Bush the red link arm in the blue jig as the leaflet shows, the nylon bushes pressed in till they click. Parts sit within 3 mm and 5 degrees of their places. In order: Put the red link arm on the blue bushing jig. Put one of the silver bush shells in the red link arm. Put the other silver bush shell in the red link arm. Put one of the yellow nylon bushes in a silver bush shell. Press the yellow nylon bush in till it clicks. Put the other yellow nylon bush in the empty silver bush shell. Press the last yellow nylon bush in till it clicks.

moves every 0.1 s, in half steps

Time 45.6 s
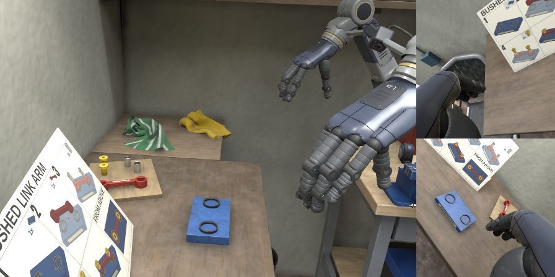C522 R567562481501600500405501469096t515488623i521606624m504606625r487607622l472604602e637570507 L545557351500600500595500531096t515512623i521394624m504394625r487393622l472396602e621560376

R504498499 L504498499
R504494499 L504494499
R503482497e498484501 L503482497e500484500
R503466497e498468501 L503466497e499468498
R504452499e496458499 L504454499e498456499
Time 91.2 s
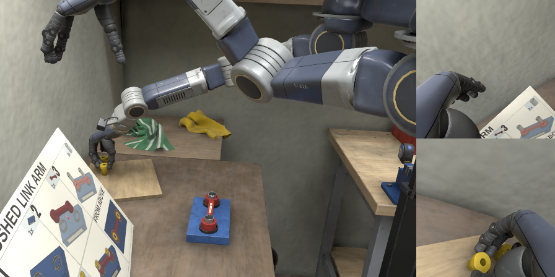C522 R426627505500600500412500547021t515527624i524562626m506564625r490540565l478539559e524552510 L447532420500600500600500496096t515512623i521394624m504394625r487393622l472396602e527535417

Rt503521493i498490496m499491496
R503496497t503519494r500500497
R503484497i498488497m500491497r500500497l501501498
R504468499t502518495l501501498e496478507
R507454496r500500497l500500498e502474514
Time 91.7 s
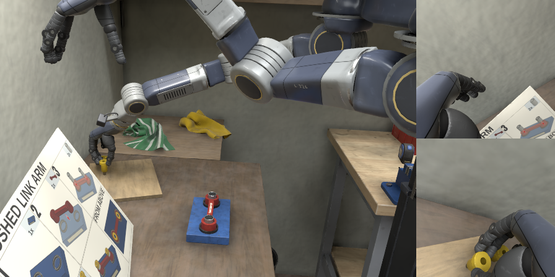C522 R427623505500600500412500547019t515528624i524562626m506564625r490540561l479540555e524550512 L447532420500600500600500496096t515512623i521394624m504394625r487393622l472396602e527535417

R516446491i497488496l500500498e510476520
R543448477r500501497l500500498e526478532
R570456463e541482540
R587470454t502520494l500501498e545488539
R592482450e545498533
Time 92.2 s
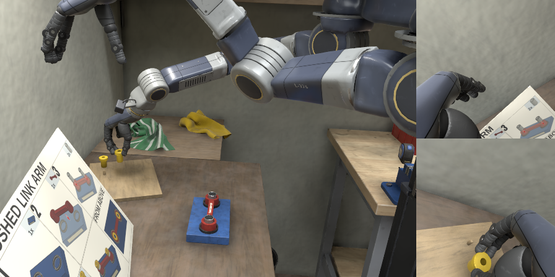C522 R443612497499600500412499547019t515528624i523561626m506563625r490541557l479541552e533544521 L447532420500600500600500496096t515512623i521394624m504394625r487393622l472396602e527535417

R594490450r499501499e543504527
R594492450e540506522
R596494449e537506519
R596492449r500501499l500501500e534506515
R596492449e528508511
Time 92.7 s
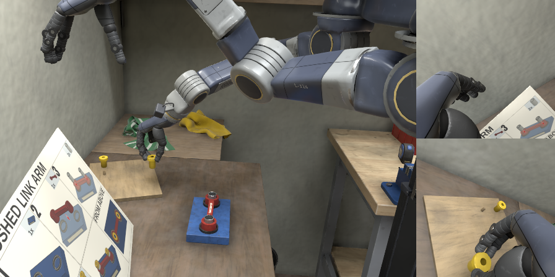C522 R468610484499600500412499547019t515528624i523561626m506563625r490542556l478542551e545546528 L447532420500600500600500496096t515512623i521394624m504394625r487393622l472396602e527535417

R594492450e523510506
R594494450e520512505
R594494450e515514502
R594494450e508516498
R593496448e500520494
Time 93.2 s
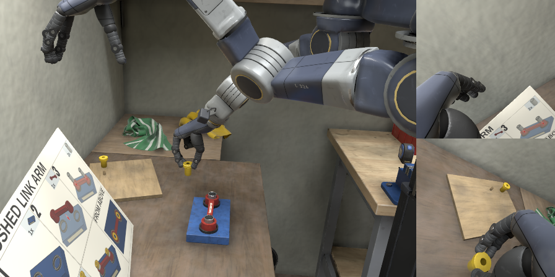C522 R494608470499600500412499547019t515528624i523561626m506563625r490542556l478542551e551549529 L447532420500600500600500496096t515512623i521394624m504394625r487393622l472396602e527535417

R590504451e495526489
R581516456e492530486
R552526470
R525530485
R511520495
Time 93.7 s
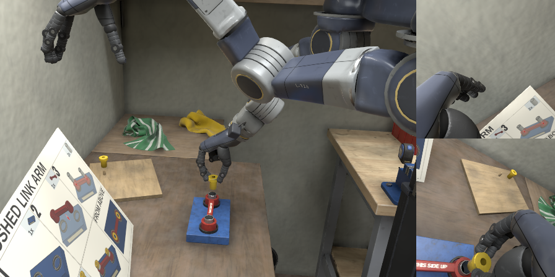C522 R508614463500600500412500547019t515528624i523561626m506563625r490542556l478542551e550556526 L447532420500600500600500496096t515512623i521394624m504394625r487393622l472396602e527535417

R504506499
R501500498
hold
hold
R501504498
R499508498
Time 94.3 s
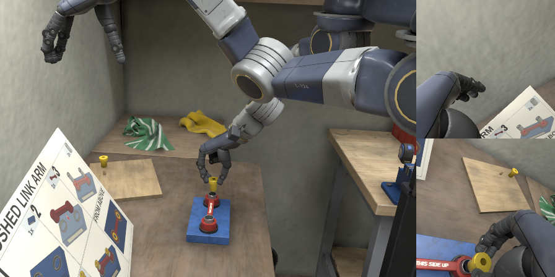C522 R508615463500600500412500547019t515528624i523561626m506563625r490542556l478542551e550556526 L447532420500600500600500496096t515512623i521394624m504394625r487393622l472396602e527535417

R499508498
R499508496
R499508496
R501508498
R504510499
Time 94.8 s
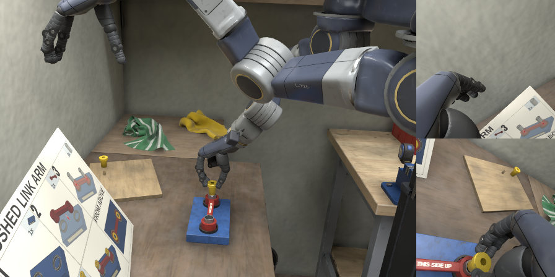C522 R507617463500600500412500547019t515528624i523561626m506563625r490542556l478542551e550557525 L447532420500600500600500496096t515512623i521394624m504394625r487393622l472396602e527535417

R502510499
R501508498
R501508498
R501508498
R503508497
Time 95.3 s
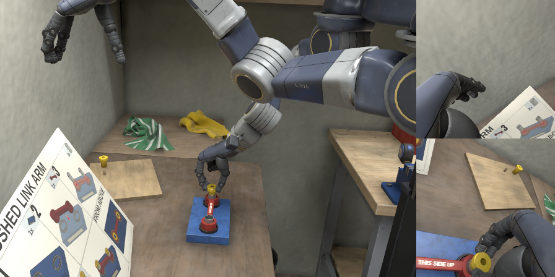C522 R507620463500600500412500547019t515528624i523561626m506563625r490542556l478542551e550558525 L447532420500600500600500496096t515512623i521394624m504394625r487393622l472396602e527535417

R503510497
R501510498
R502508499
R502508499
hold
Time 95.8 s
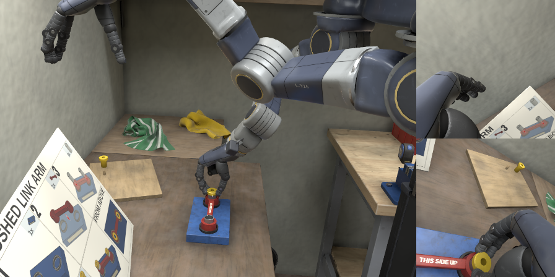C522 R508623463500600500412500547019t515528624i523561626m506564625r490542556l478542551e551559525 L447532420500600500600500496096t515512623i521394624m504394625r487393622l472396602e527535417

hold
hold
Rt501510497i499494498m500496498
Rt501500500i500499500m500499500
Rt500499500i500502500m500501500
Rt500498500i500503500m500503500
